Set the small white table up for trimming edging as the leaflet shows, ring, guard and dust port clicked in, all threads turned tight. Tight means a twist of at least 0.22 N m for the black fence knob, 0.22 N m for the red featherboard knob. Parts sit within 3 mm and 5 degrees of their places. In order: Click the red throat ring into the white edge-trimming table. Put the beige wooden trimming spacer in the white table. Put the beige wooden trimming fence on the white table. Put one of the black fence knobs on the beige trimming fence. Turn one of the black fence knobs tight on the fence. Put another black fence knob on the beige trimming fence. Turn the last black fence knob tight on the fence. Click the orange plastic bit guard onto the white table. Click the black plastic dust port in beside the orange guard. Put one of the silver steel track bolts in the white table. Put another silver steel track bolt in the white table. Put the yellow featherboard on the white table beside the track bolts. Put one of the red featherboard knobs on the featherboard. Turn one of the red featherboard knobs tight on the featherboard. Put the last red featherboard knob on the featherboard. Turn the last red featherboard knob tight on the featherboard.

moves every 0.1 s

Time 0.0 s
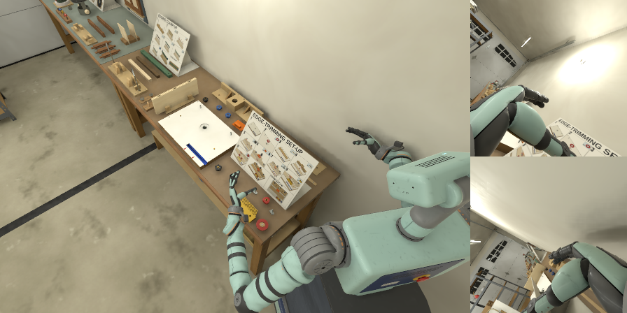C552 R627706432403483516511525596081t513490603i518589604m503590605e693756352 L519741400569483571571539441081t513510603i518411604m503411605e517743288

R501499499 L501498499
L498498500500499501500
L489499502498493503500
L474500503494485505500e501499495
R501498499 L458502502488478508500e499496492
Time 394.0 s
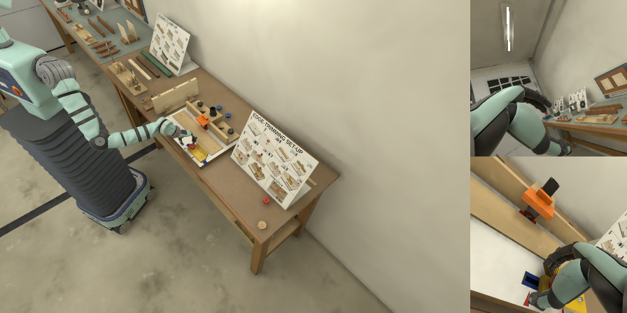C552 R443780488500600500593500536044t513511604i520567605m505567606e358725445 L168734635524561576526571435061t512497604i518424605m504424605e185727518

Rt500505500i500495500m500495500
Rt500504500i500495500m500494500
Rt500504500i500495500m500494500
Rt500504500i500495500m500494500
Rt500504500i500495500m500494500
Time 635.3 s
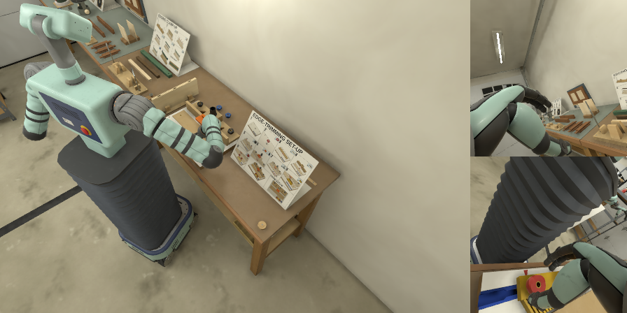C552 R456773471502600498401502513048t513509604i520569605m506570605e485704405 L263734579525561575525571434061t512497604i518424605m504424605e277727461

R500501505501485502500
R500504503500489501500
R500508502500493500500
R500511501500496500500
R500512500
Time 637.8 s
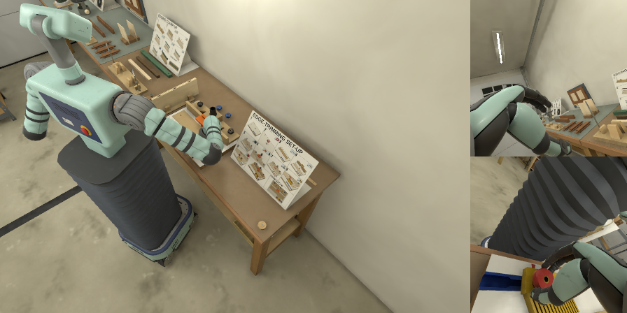C552 R456780473500600500400500490031t513516605i520559605m506561606e483709412 L263734579525561575525571434061t512497604i518424605m504424605e277727461

Rt500506499i500498500m500497499
Rt501521495i499492498m499490497
Rt502528491i498489496m499486495
Ri498488496
Rt502526491i498487496m500485495
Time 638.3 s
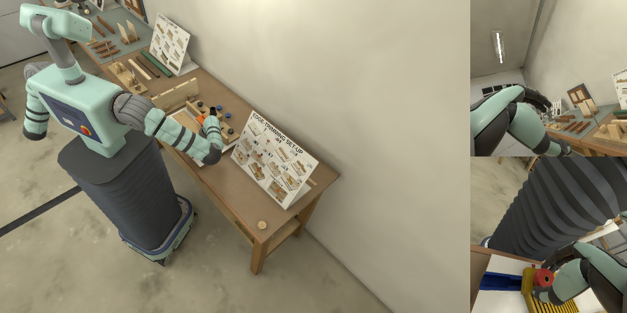C552 R456781473500600500400500490028t513519604i520558605m505560605e483709412 L263734579525561575525571434061t512497604i518424605m504424605e277727461

R500499500
Rt502526491i499486496
Rt502527491m500484494
Rt502528490i498486496
R500499500500501500500t503529490i497486496m499483494
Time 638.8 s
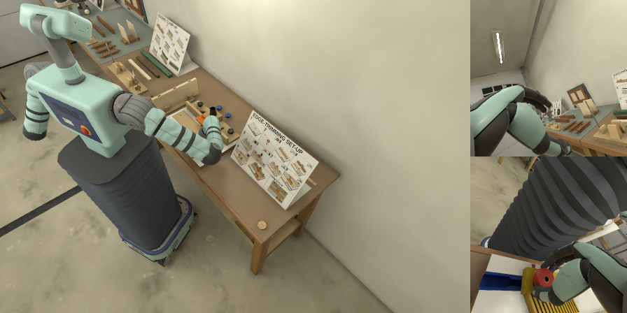C552 R456781473500600500400500490027t513519604i521557605m506560605e483709412 L263734579525561575525571434061t512497604i518424605m504424605e277727461

R500499500500510500500t503530489i497485496
R500499500500520500500i498485495
R501499500500526500500t503533487i498484495m499482493
R501499500500527500500t504536485i498482494m499480492
R501499500501518500500
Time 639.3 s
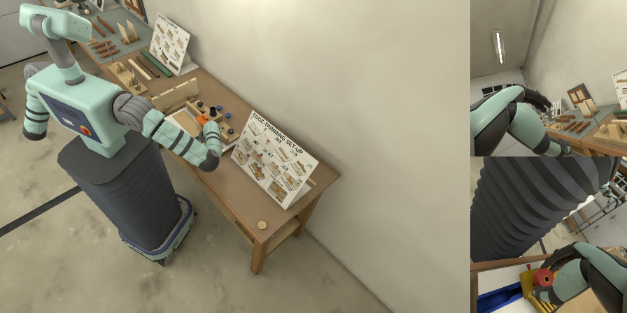C552 R456781473500600499404500529027t513519604i521557605m504560605e481709404 L263734578525561575525571434061t512497604i518424605m504424605e277727461

hold
hold
R501499501500512500500e494503489
R501499501500523500500
R501499500500527500500
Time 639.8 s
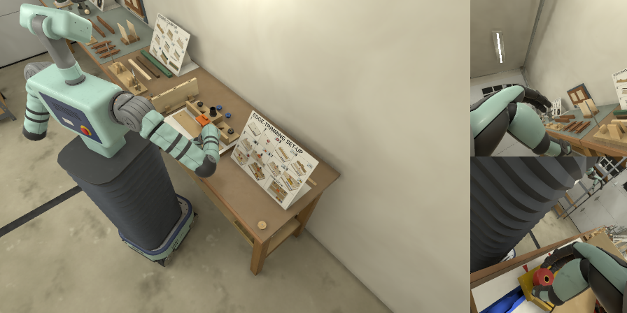C552 R456780473499600500414500552027t513519604i521557605m504560605e478709398 L263734579525561575525571434061t512497604i518424605m504424605e277727461

R501499500500528500500
R501499500500528500500
R501499500500525500500
R502499500500516499500
hold
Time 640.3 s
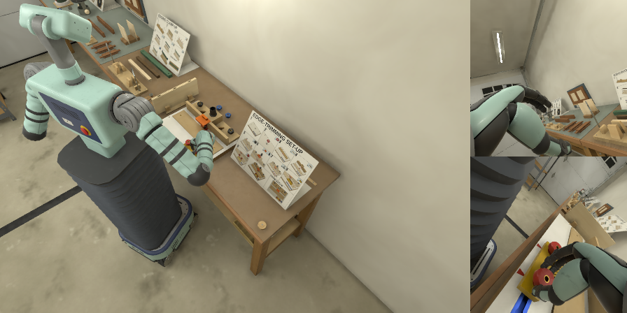C552 R456780473500600500441500581027t513520604i521557605m504560605e473710389 L263734578525561575525571434061t512497604i518424605m504424605e277727461

hold
hold
R502499500500511500500
R502500500500523500500e477511484
R501500500500527500500
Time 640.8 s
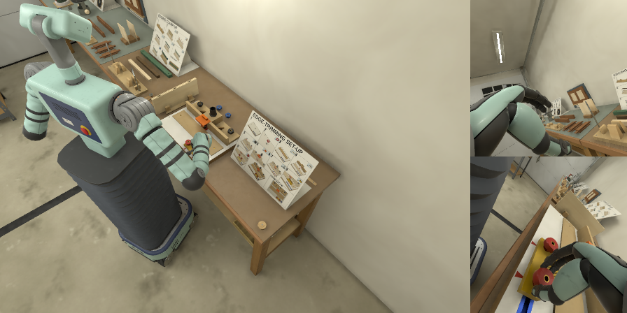C552 R456780473499600500461500592027t514520604i521558605m504560606e468712385 L263734579525561575525571434061t512497604i518424605m504424605e277727461

R501499500500528500500
R502499500500528500500
R502500500500526499500
R502500499500516499500t502535485i496481493m501480491
R502499499
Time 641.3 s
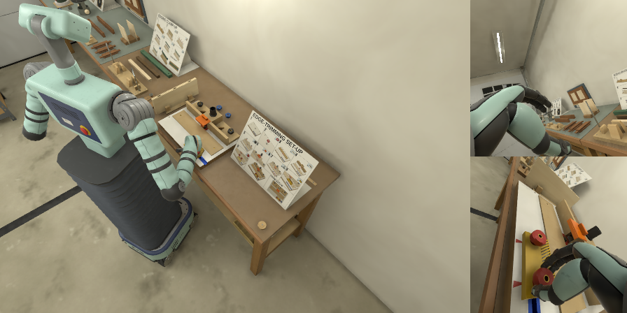C552 R456780473500600500501500600027t514520604i520558605m506560605e449721379 L263734579525561575525571434061t512497604i518424605m504424605e277727461

hold
hold
R502499499500511500500
R502499499500523500500e451519502
R501499499500527500500
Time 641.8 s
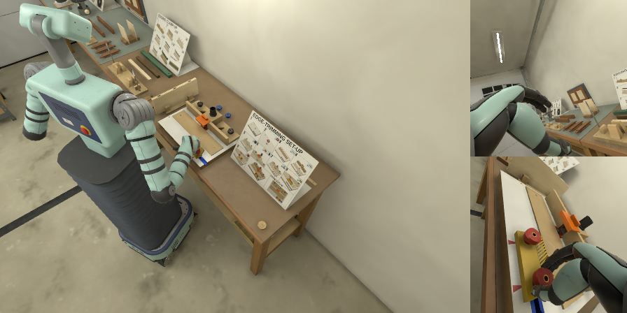C552 R456780473499600501524499597027t514520604i520558605m507560605e438725380 L263734579525561575525571434061t512497604i518424605m504424605e277727461

R501500499499527499500
R502500498499527499500e448512515
R502499498499526500500e461507513
R502499498500516500500
hold
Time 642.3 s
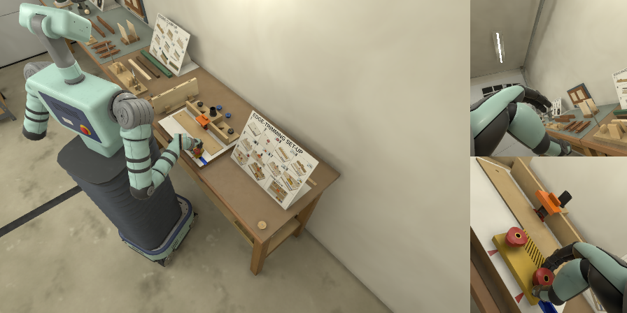C552 R456780474499600501559500580027t513520604i520558605m507561605e415731386 L263734579525561575525571434061t512497604i518424605m504424605e277727461

hold
hold
R502500498499507500500e493502504
R502499498499514500500e487503507
R501499498499510499500
